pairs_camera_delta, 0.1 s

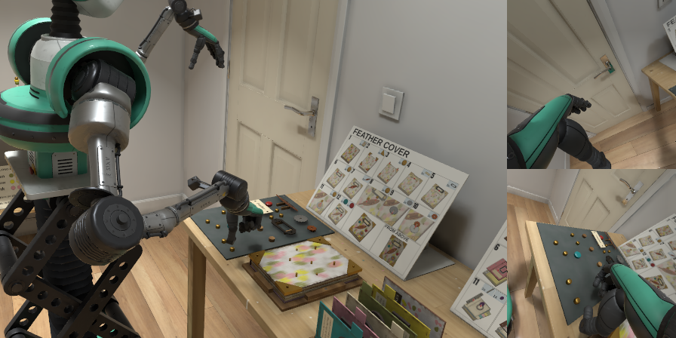R -40 180 1182, -7 92 38, 39 -32 86, 23, tips 16 20 107, 17 73 108, 6 44 74, -10 40 66, -22 39 59. L -159 -353 1550, -7 92 37, -81 17 -56, 96, tips 15 12 123, 21 -106 124, 4 -106 125, -13 -107 122, -28 -104 102. Base. Camera 651, 7 -92 -38

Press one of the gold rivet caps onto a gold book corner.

R: position x=-12 y=+13 z=+4 rotation rx=-0.2 ry=+0.0 rz=+0.2 grip=+1 thumb thumb_x=+0 thumb_y=+0 thumb_z=+0 index index_x=+0 index_y=+0 index_z=+0 middle middle_x=+0 middle_y=+0 middle_z=+0 ring ring_x=+0 ring_y=+0 ring_z=+0 little little_x=+0 little_y=+0 little_z=+0 | L: position x=+1 y=+0 z=+0 | base forward=+0 left=+0 turn_left=+0.0
